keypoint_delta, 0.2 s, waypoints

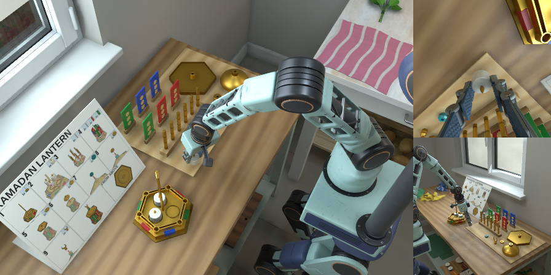R -32 1170 776, -14 96 24, -86 0 -52, 34. Base. Camera 1242, 1 81 59, 100 -1 0

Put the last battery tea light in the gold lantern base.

R497490454479499494503499494 B500500500
